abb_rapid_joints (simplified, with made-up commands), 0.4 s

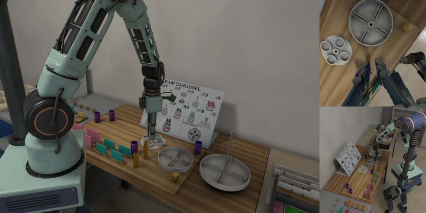R joints -17 25 22 122 -17 35 51, 357 233 148, 1 -1 -100, 0 -100 1, 16. Torso joints 368. Base. Camera 159 -562 639, 25 88 -40, 97 -26 5
MoveAbsJ [-16.8,25.4,22.0,122.0,-17.2,35.5,50.8], v10, fine, tool0;
g_MoveTo 16.0;
Set_torso [367.7];
Set_base [0.0,0.0,0.0];

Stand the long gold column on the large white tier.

MoveAbsJ [-19.6,25.1,23.2,122.4,-17.3,35.7,54.7], v80, fine, tool0;
